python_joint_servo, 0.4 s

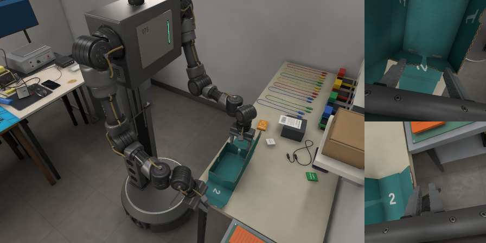R joints 4 3 10 86 -35 -60 27, 521 -253 51, 46 19 -87, 2 -98 -20, 16. L joints 18 -6 -14 77 -13 -96 -61, 510 113 84, 1 -1 -100, -100 -2 -1, 75. Torso joints 930. Base. Camera 729 -713 997, -42 61 -68, 84 55 -2
right.servo_j([0.076, 0.044, 0.173, 1.496, -0.613, -1.045, 0.476])
right.gripper.move(0.016)
left.servo_j([0.317, -0.108, -0.243, 1.345, -0.220, -1.670, -1.064])
left.gripper.move(0.075)
torso.move(0.930)
base.move(0.000, 0.000, 0.000)

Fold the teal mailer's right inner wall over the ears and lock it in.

right.servo_j([0.104, -0.074, 0.304, 1.582, -0.837, -1.128, 0.599])
left.servo_j([0.310, -0.101, -0.252, 1.318, -0.216, -1.633, -1.057])
left.gripper.move(0.076)
torso.move(0.929)
